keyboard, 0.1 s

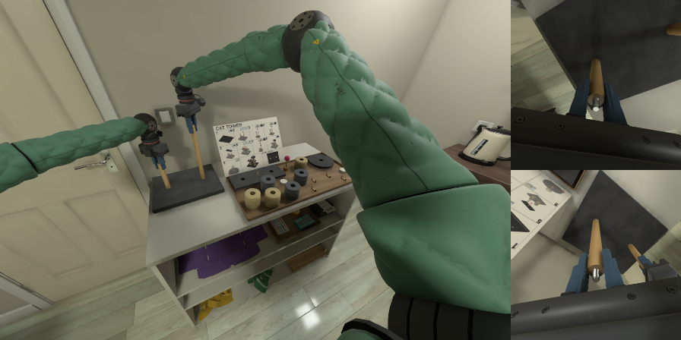R -289 299 761, 0 100 0, -27 0 -96, 21. L -451 453 680, 0 100 0, 98 0 -19, 20. Base. Head -22 34. Camera 1471, 0 57 82, 100 -1 0

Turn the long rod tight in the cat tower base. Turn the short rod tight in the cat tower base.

R> z15 L> z10
